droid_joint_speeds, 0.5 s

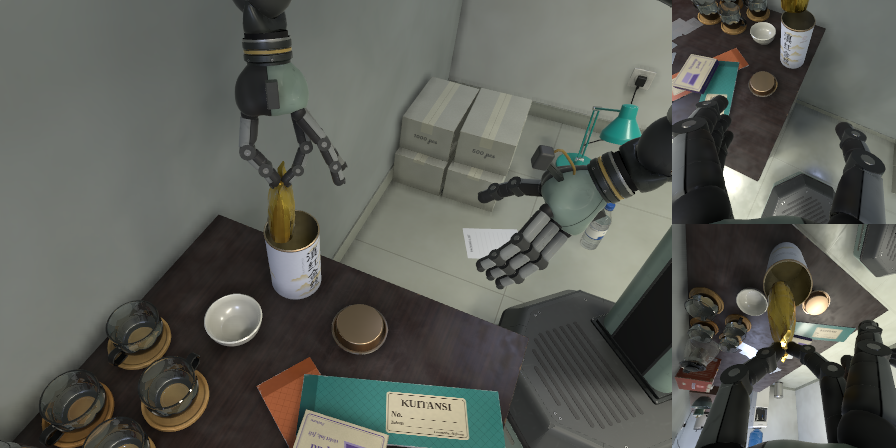R joints 113 8 -139 38 -49 64 -30, 755 -145 256, 8 37 -92, -99 16 -2, 0, tips 0 -8 146, 23 87 141, 0 9 147, -23 77 145. L joints 105 20 -100 134 -77 -40 -92, 490 -12 189, 66 -30 -69, -42 -91 -1, 124, tips 0 72 145, 23 -70 147, 0 -70 147, -23 -70 147. Torso joints 642. Camera 840 365 719, -21 -64 -74, -95 31 0

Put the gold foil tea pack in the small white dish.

[-0.10, 0.06, 0.53, -0.01, -0.30, -0.62, 0.40, 1.00, 0.000, 0.000, 0.000, 0.000, 0.002, -0.001, 0.000, 0.000, 0.000, 0.000, 0.000, 0.000, 0.00, 0.00, 0.00, 0.00, 0.00, 0.00, 0.00, 0.02, 0.000, 0.000, 0.000, 0.000, 0.000, 0.000, 0.000, 0.000, 0.000, 0.000, 0.000, 0.000, 0.000]
